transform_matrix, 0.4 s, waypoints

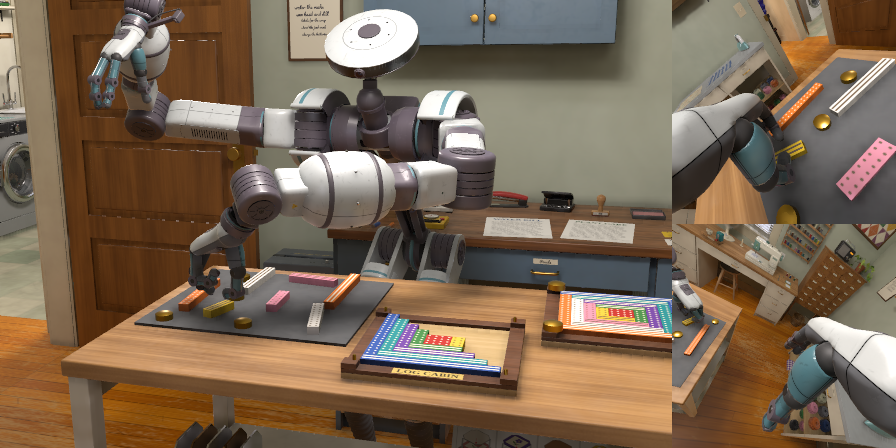R 632 -407 1258, 0 0 -100, 100 0 0, 119, tips 21 -14 152, 30 130 154, 6 130 155. L 855 -5 899, -1 -3 -100, 8 100 -3, 12, tips 24 -35 133, 26 -81 136, 9 -54 93. Base. Camera 2043 883 1383, -86 -45 -23, -46 89 -1
right matrix: -0.001 1.000 -0.001 0.632 1.000 0.001 0.004 -0.407 0.004 -0.001 -1.000 1.258; gripper: 0.119; thumb: 0.021 -0.014 0.152; index: 0.030 0.130 0.154; middle: 0.006 0.130 0.155
left matrix: -0.997 0.083 -0.007 0.855 0.083 0.996 -0.027 -0.005 0.005 -0.028 -1.000 0.899; gripper: 0.012; thumb: 0.024 -0.035 0.133; index: 0.026 -0.081 0.136; middle: 0.009 -0.054 0.093
base: 0.000 0.000 0.000

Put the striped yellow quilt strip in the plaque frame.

right matrix: -0.001 1.000 0.000 0.632 1.000 0.001 0.004 -0.406 0.004 0.000 -1.000 1.258
left matrix: -0.997 0.082 -0.004 0.855 0.082 0.996 -0.031 -0.007 0.001 -0.032 -1.000 0.895; middle: 0.009 -0.054 0.092
